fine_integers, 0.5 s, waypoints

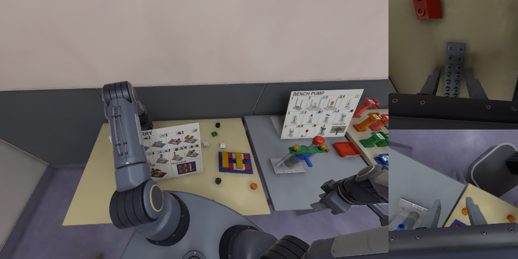R 301 -358 243, 0 0 -100, -82 57 0, 46. L 459 506 13, 0 0 -100, 97 25 0, 46. Base. Camera 42 27 828, 55 21 -81, 35 -94 0
30140,-35772,24306,-14465,27841,4,4558,45893,50637,1346,-19207,-24857,-40,4573,0,0,0

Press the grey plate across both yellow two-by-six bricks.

30143,-35851,24270,-14535,27766,43,4559,45872,50725,1344,-19198,-24823,33,2073,11,-8,-6
